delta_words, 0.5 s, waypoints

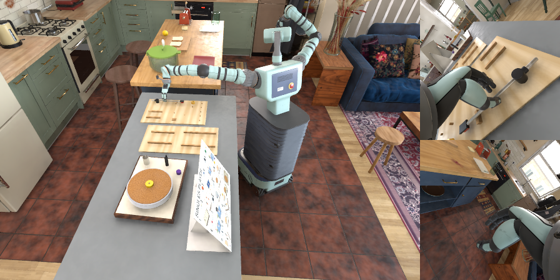R 584 765 2193, 1 100 0, -27 0 96, 37, tips 13 14 105, 20 64 106, 5 64 106. L -319 1050 1583, 0 100 0, 6 0 100, 20, tips 13 -23 104, 20 -56 105, 5 -55 105. Base. Camera 1089, 1 68 74, 100 -1 0

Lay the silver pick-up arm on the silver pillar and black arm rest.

R near 1 open 1t500500500m500500500 L down 10 tipaway 0 close 10t500496500i500504500m500507500 B500500499
